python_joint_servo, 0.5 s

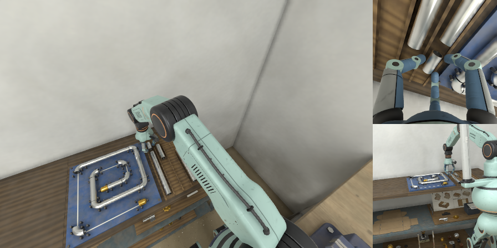R joints -13 55 65 -2 52 -76, 606 141 826, 0 0 -100, 0 100 0, 44, tips 0 -30 146, 26 15 147, -26 15 147. Torso joints 276. Base. Camera 45 173 1529, 63 -32 -71, -45 -89 0
arm.servo_j([-0.219, 0.963, 1.134, -0.036, 0.909, -1.333])
arm.gripper.move(0.044)
arm.move_thumb(0.000, -0.030, 0.146)
arm.move_index(0.026, 0.015, 0.147)
arm.move_middle(-0.026, 0.015, 0.147)
torso.move(0.276)
base.move(0.000, 0.000, 0.000)

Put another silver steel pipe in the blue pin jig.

arm.servo_j([-0.220, 0.964, 1.134, -0.037, 0.908, -1.332])
arm.gripper.move(0.008)
arm.move_thumb(0.000, -0.014, 0.141)
arm.move_index(0.006, 0.004, 0.139)
arm.move_middle(-0.007, 0.004, 0.139)
